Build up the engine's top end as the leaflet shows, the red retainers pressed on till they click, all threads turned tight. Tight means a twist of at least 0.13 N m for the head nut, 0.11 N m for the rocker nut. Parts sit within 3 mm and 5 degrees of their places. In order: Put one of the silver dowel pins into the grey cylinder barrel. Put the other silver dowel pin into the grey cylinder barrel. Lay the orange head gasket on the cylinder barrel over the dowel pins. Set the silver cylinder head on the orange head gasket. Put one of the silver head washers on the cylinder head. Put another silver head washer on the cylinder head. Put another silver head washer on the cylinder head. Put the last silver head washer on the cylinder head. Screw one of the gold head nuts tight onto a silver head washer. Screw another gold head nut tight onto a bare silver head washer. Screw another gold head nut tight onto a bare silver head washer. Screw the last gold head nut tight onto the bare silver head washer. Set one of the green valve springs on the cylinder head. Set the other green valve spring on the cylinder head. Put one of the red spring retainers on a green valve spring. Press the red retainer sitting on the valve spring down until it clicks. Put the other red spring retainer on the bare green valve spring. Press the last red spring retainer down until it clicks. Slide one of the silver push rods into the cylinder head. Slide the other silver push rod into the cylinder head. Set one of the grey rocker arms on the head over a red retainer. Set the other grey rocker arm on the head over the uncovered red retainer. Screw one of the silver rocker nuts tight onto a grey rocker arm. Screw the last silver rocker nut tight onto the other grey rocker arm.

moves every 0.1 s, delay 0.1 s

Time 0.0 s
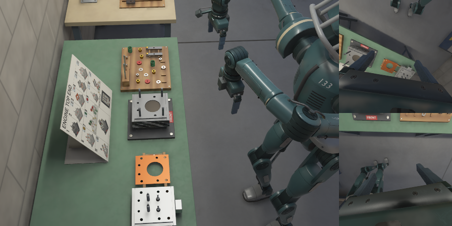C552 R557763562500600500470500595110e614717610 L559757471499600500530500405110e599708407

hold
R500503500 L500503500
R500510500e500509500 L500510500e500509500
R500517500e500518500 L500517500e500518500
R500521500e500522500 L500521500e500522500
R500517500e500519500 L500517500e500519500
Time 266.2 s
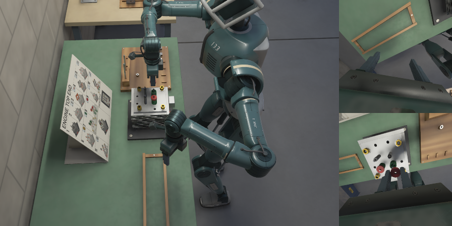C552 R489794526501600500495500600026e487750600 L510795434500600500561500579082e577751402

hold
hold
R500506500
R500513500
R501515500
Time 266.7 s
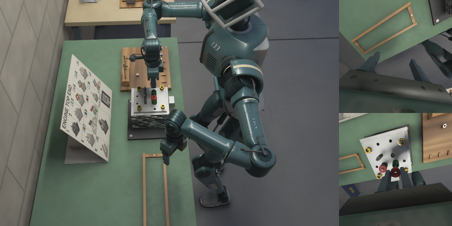C552 R489796526501600499495501600026e487752600 L510795434500600500561500579082e577751402

R501513500
R500511500
R500509500
R499507500
R500507500
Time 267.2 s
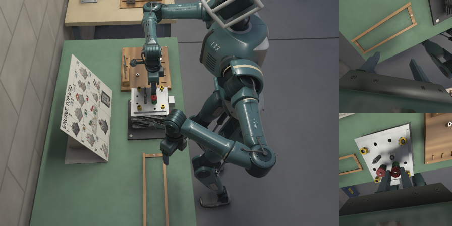C552 R489802526500600499495501600026e488755600 L510795434500600500561500579082e577751402

R500508500
R500510500
R500505500
hold
hold
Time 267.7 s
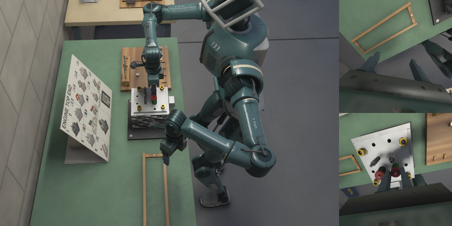C552 R489805526500600499495501600026e488756600 L510795434500600500561500579082e577751402

hold
R501500500500500500510
R501500500500500500507
R500500500
hold
R499497500
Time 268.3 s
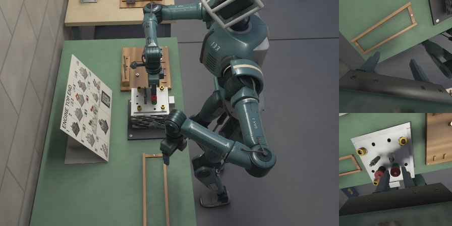C552 R490805526501600499495501600033e488756600 L510795434500600500561500579082e577751402

R499492500
R499491500
R500493500
R500496500
hold
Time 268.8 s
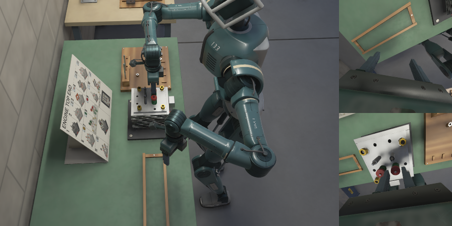C552 R489801526500600499495501600033e488755600 L510795434500600500561500579082e577751402

hold
R500500500500500500494
hold
R500500500500500500494
R500500500500500500494
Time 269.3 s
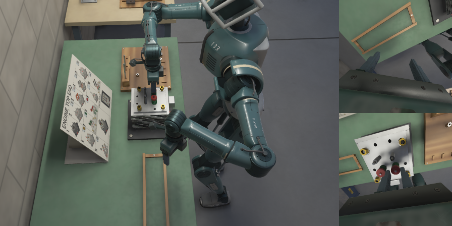C552 R489801526501600499495501600024e488755600 L510795434500600500561500579082e577751402

R500500500500500500494
R500500500500500500494
R500500500500500500494
R500500500500500500495
hold
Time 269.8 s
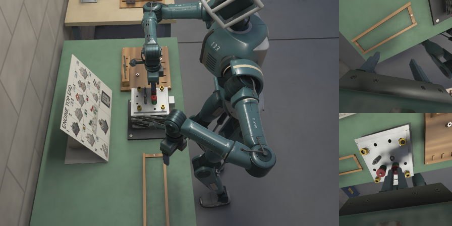C552 R489801526501600499495501600010e488755600 L510795434500600500561500579082e577751402

R500503500e500498501
R500506500
R500508500
R500508500
R500510500
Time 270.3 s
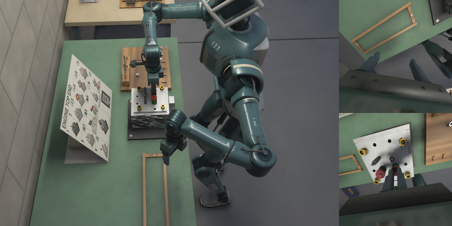C552 R489803526500600499495501600010e488755600 L510795434500600500561500579082e577751402

R500513500
R500516500
R500519500
hold
hold
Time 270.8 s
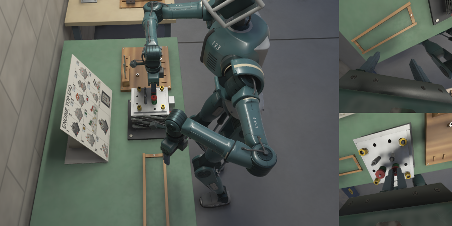C552 R489803526500600499495501600010e488755600 L510795434499600500561500579082e577751402

hold
R500515500
R500510500
R500504500
R500498500
R500496500
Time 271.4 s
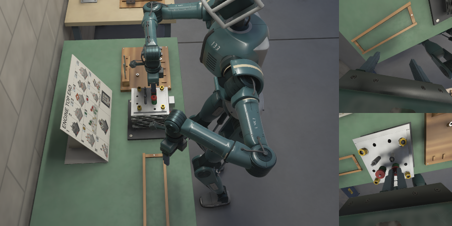C552 R489803526501600500495500600010e488755600 L510795434500600500561500579082e577751402

R501495500500500500524
hold
R500499499
hold
hold
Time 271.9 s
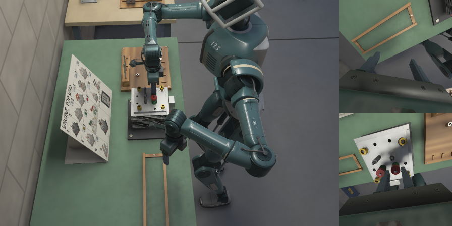C552 R489802526501600500495500600034e488754600 L510795434500600500561500579082e577751402

hold
R500501500
R500505500
R500508500
R500508500
R500506500
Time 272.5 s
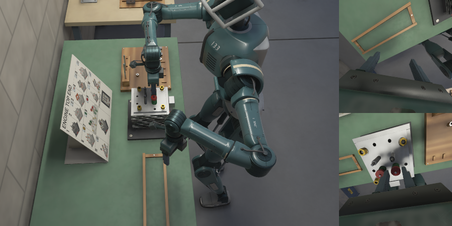C552 R489804525501600500495500600034e488756600 L510795434500600500561500579082e577751402

hold
hold
R500500500500500500495
hold
R500500500500500500495
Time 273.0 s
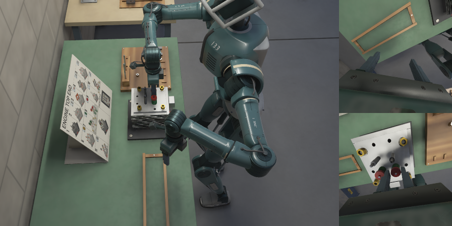C552 R489805525501600500495500600029e488756600 L510795434500600500561500579082e577751402

hold
R500500500499500500495
hold
R500500500500500500500
hold
hold
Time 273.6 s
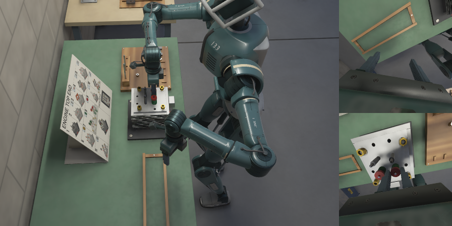C552 R489805526501600499495501600026e488756600 L509795434500600500561500579082e577751402

R500499500
R500498500
hold
hold
R500498500500500500510
R500498500500500500507
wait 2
R500495500
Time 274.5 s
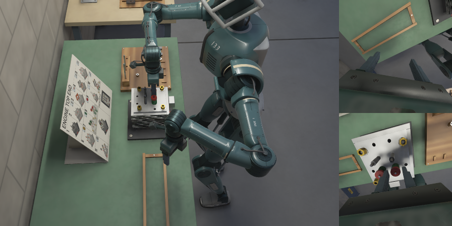C552 R489804526501600499495501600036e488756600 L510795434500600500561500579082e577751402

R500485500
R494477507500500500495
R485474519
R474480533500500500495
R465490544
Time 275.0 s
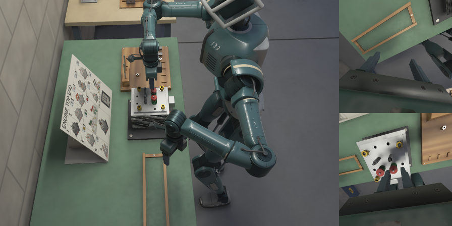C552 R485795531501600499494501600024e488751607 L510795434500600500561500579082e577751402

R462499549500501500497e510497542
R461506550e512498540
R461511549
R462514548
R466516543
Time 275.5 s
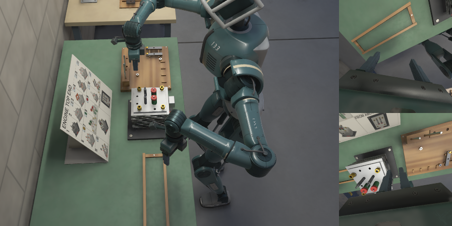C552 R465796557501600499495501600020e494751627 L510795434500600500561500579082e577751402

R471517537
R479517529
R485515519
R492511510
R497505504
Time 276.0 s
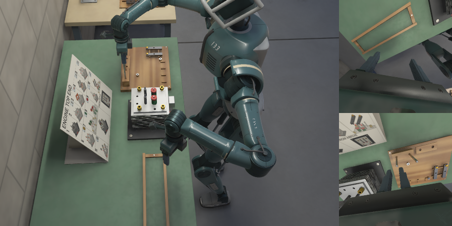C552 R452805573500600499495501600020e498755632 L510795434500600500561500579082e577751402

hold
hold
hold
R500506498
R500512498501500500500
R500518499
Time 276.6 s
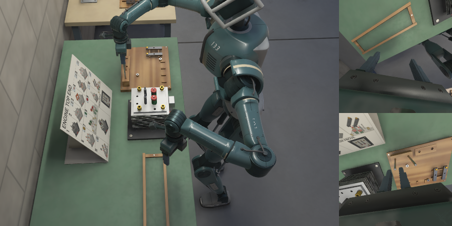C552 R452807573500600499495501600020e498756632 L510795434500600500561500579082e577751402

R500520499
R500519499
R500516500
R500512500
R500508500
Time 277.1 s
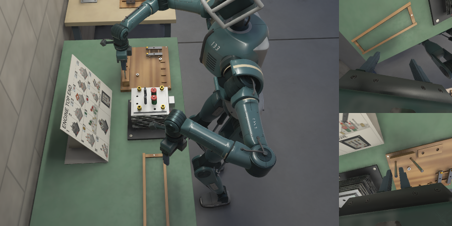C552 R452816573500600500496500600020e498760631 L510795434500600500561500579082e577751402

R500504500
hold
R500500500
R500500500500500500492
hold
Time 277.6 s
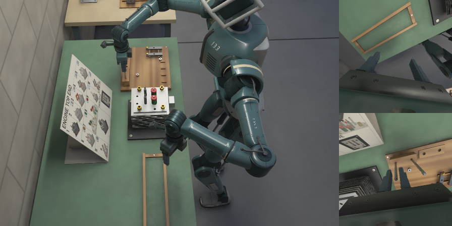C552 R452818573500600500495500600018e498761631 L510795434500600500561500579082e577751402

hold
R500500500500500500495
hold
R500500500500500500497
hold
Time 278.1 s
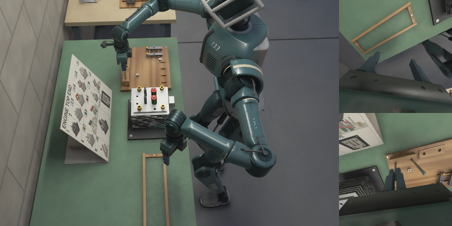C552 R452818573500600500496500600006e498761631 L510795434500600500561500579082e577751402

hold
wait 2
R500491500
R500481500e499488502
R500470500
R501462498
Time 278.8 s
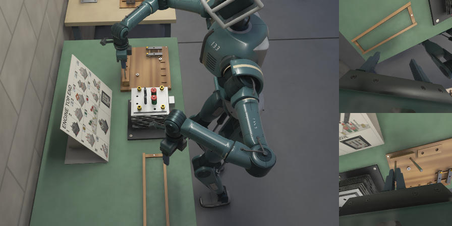C552 R452811573500600500495500600006e498757632 L510795434500600500561500579082e577751402

R504454489
R507453477
R511458466
R513464458e487482472
R515471453e488483468
